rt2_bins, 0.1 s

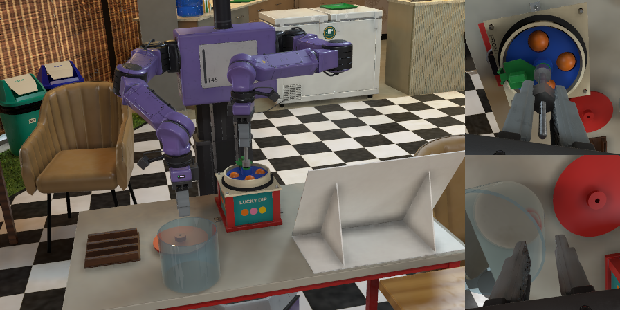R 664 -239 159, 1 0 -100, -100 1 0, 30. L 461 -27 245, 0 0 -100, 94 -35 0, 22. Base. Camera 1896 -327 770, -92 17 -36, 20 98 -5

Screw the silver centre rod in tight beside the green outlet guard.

0 128 128 128 128 128 128 174 128 128 128 128 127 87 254 128 128 128
